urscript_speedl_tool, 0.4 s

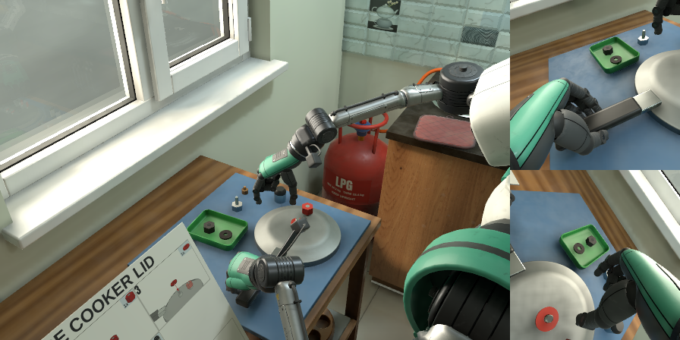R 29 719 931, 1 100 0, -100 1 6, 45, tips 15 4 125, 15 85 126, 6 43 74, -10 40 66, -22 39 60. L -14 774 725, 19 91 36, 84 4 -54, 26, tips 15 -25 124, 21 -66 126, 4 -66 125, -12 -65 122, -28 -63 109. Base. Camera 819, -1 56 83, 100 3 0

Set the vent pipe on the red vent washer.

speedl(in_tool([-0.112, 0.167, 0.009, 0.00, 0.00, 0.02]), a=5) # right
rq_move(158) # right
set_thumb([0.001, 0.010, 0.000]) # right
set_index([0.000, -0.005, 0.000]) # right
set_middle([0.000, 0.000, 0.000]) # right
set_ring([0.000, 0.000, 0.000]) # right
set_little([0.000, 0.000, 0.000]) # right
speedl(in_tool([0.000, 0.000, 0.000, 0.00, 0.00, 0.00]), a=5) # left
rq_move(226) # left
set_thumb([-0.003, 0.002, 0.002]) # left
set_index([0.000, 0.000, 0.000]) # left
set_middle([0.000, 0.000, 0.000]) # left
set_ring([0.000, 0.000, 0.000]) # left
set_little([0.000, 0.000, 0.000]) # left
set_base([0.000, 0.000, 0.000])
